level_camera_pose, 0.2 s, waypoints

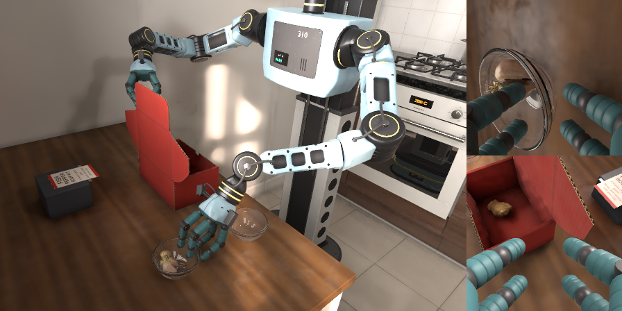R -264 375 1031, 14 71 -69, -98 0 -19, 31, tips 19 -23 132, 19 24 131, -19 24 131, -19 -24 131. L -57 550 564, -50 77 -40, 60 64 47, 30, tips 19 23 131, 19 -23 131, -19 -23 131, -19 23 131. Base. Camera 588, 3 48 88, 100 -6 0
R434594508514571431402500481031t500500500i500500500m500500500r500500500 L486637391450577460560564547030t500500500i500500500m500500500r500500500 B500500500

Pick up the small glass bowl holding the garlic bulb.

Rt500500499 L485639391450576460560565547030
